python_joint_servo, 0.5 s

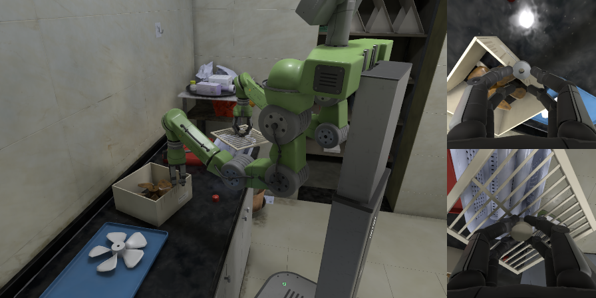R joints 10 -11 93 34 112 157 -108, 505 -273 196, 0 0 -100, -87 -50 0, 6, tips 20 -10 145, 18 12 145, -18 8 145, -18 -10 145. L joints -1 -8 70 56 109 161 70, 515 189 147, 2 0 -100, -77 63 -1, 27, tips 18 21 147, 18 -22 147, -18 -18 146, -18 18 146. Torso joints 644. Base. Camera -236 938 788, 52 -74 -43, -82 -58 0
right.servo_j([0.178, -0.184, 1.619, 0.590, 1.954, 2.746, -1.887])
right.gripper.move(0.006)
right.move_thumb(0.020, -0.010, 0.145)
right.move_index(0.018, 0.012, 0.145)
right.move_middle(-0.018, 0.008, 0.145)
right.move_ring(-0.018, -0.010, 0.145)
left.servo_j([-0.021, -0.135, 1.223, 0.978, 1.894, 2.808, 1.228])
left.gripper.move(0.027)
left.move_thumb(0.018, 0.021, 0.147)
left.move_index(0.018, -0.022, 0.147)
left.move_middle(-0.018, -0.018, 0.146)
left.move_ring(-0.018, 0.018, 0.146)
torso.move(0.644)
base.move(0.000, 0.000, 0.000)

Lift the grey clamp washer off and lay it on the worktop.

right.servo_j([0.176, -0.176, 1.611, 0.589, 1.956, 2.744, -1.884])
right.gripper.move(0.000)
right.move_thumb(0.015, 0.014, 0.131)
right.move_index(0.023, -0.029, 0.114)
right.move_middle(-0.013, -0.028, 0.117)
right.move_ring(-0.012, 0.025, 0.123)
left.servo_j([-0.092, -0.414, 1.080, 1.340, 2.000, 2.692, 1.220])
left.gripper.move(0.010)
left.move_thumb(0.018, 0.014, 0.145)
left.move_index(0.018, -0.013, 0.144)
left.move_middle(-0.018, -0.012, 0.144)
left.move_ring(-0.018, 0.013, 0.144)
